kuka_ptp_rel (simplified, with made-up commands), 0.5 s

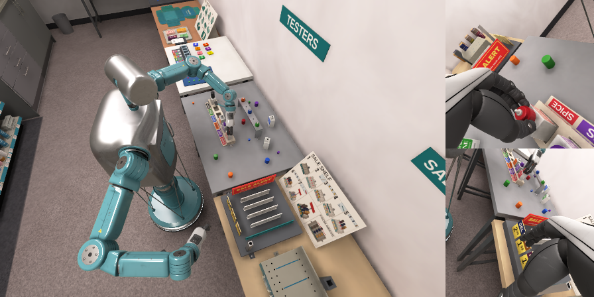R joints 124 116 -114 108 113 -80 -67, 280 -484 188, 0 0 -100, 51 86 0, 96, tips 15 -12 123, 21 106 124, 4 106 125. L joints 89 45 -105 89 120 -48 -63, 475 165 94, 0 0 -100, 0 100 0, 19, tips 17 -30 124, 24 -64 125, 7 -64 125. Torso joints 342. Base. Camera 380 -660 1114, 3 56 -83, 100 -9 -2

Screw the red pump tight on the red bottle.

R: PTP_REL {A1 -0.02, A2 -0.02, A3 -0.15, A4 -0.02, A5 -0.03, A6 0.12, A7 -0.05}
L: PTP_REL {A1 -2.34, A2 -9.30, A3 4.06, A4 -15.51, A5 5.76, A6 -21.49, A7 -28.15}
L: GRIP(3.5)
L: SET_thumb({thumb_x -1.4, thumb_y 0.5, thumb_z 0.7})
